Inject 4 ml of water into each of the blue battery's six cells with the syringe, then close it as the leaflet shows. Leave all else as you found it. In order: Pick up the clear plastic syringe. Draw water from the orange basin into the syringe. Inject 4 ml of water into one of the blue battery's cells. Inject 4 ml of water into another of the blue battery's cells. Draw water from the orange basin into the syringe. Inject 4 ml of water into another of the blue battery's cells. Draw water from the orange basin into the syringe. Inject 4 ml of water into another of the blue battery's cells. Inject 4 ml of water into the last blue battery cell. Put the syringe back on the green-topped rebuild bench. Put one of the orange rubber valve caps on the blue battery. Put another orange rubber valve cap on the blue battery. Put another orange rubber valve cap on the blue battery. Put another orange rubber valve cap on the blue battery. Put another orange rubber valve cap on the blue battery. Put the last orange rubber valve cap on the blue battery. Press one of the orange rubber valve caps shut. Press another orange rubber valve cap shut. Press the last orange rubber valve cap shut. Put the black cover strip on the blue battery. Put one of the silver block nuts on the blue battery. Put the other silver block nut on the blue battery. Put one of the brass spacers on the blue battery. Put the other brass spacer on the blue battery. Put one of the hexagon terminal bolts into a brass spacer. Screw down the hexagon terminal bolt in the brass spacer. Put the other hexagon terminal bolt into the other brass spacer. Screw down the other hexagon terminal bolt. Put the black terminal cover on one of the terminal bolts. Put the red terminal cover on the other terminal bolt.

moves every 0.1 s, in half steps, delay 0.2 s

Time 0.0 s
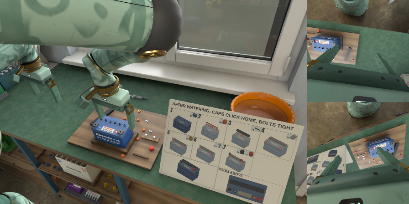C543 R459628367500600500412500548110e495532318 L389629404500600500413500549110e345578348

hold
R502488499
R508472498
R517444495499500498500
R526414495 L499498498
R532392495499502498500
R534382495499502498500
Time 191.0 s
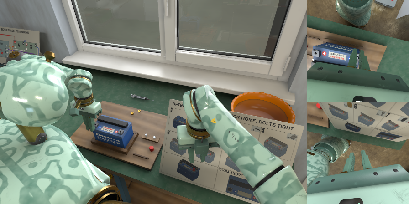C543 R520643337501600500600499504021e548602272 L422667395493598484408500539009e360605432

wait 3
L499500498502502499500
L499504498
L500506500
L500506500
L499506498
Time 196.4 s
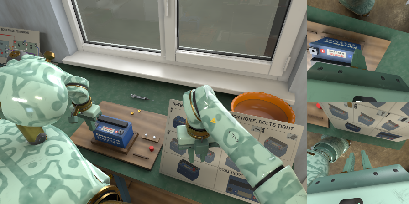C543 R520643337501600500600499504021e548602272 L424670398500600500408500540000e361605432

hold
hold
L500496500
L499492498
L500478500500502500500
L507466505500504500510
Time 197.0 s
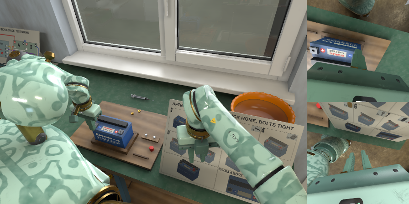C543 R520643337501600500600499504021e548602272 L424669398500600500408500540000e361604432

L525462528500506500506
L542468551500508500500
L562482574500508500508
L574496589500508500512
L578512593502508499500
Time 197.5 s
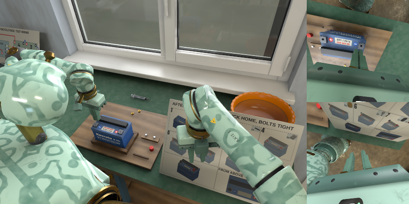C543 R520643337501600500600499504021e548602272 L433661408500600500411500545009e365600432

L578526593502508499504
L575544591502508499500
L568560585502508499500
L555576569504508498500
L540584550503508496500
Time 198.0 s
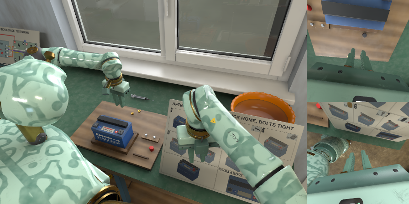C543 R520643337501600500600499504021e548602272 L453670433499600499415499552018e382604434

L523568529
L511546513502502499500
L504524503
hold
hold
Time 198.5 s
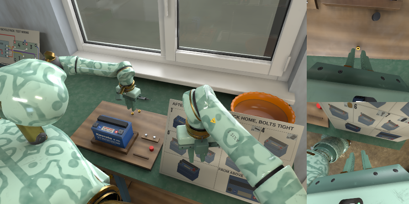C543 R520643337501600500600499504021e548602272 L459685441499600500417500555018e390613434

hold
hold
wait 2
L497508499
L497518499
L498524501
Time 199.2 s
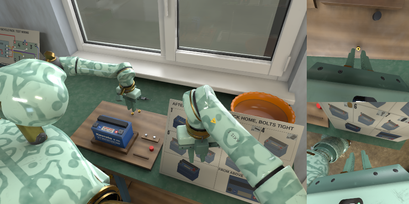C543 R520643337501600500600499504021e548602272 L459686440500600500417500555018e389613434

L498526501
L497522499
L499516498
hold
hold
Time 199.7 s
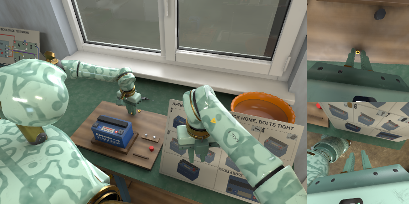C543 R520643337501600500600499504021e548602272 L459693441500600500417500555018e390617434

hold
L500498500499500498482
hold
hold
hold
L498492496
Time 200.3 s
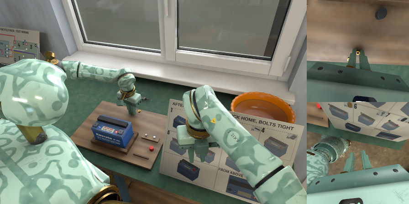C543 R520643337501600500600499504021e548602272 L459693441500600500417500555011e390617434

L497476495
L497450484
L495422467
L492408446500502500500
L491408427500506500500
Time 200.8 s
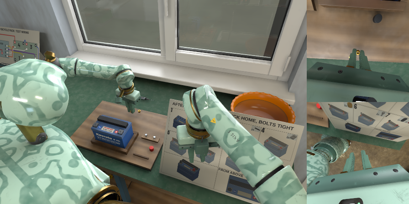C543 R520643337501600500600499504021e548602272 L459682437501600500417501555011e387611434

L490418410500506500500
L486430398498506501500
L486444389498506501500
L486462383498506501500
L486486387498506501500
